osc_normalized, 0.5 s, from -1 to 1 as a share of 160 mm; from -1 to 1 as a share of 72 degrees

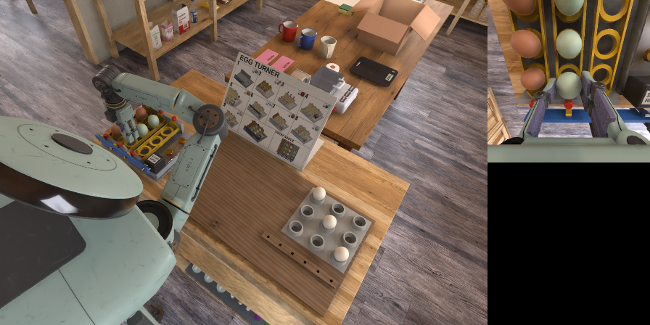R 405 463 87, 0 0 -100, 21 -98 0, 40. Base. Camera 144 -388 985, 44 41 -80, 73 -68 4

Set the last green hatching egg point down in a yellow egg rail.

[0.005, 0.002, -0.150, 0.000, 0.000, 0.000, 0.37, 0.000, 0.000, 0.000]
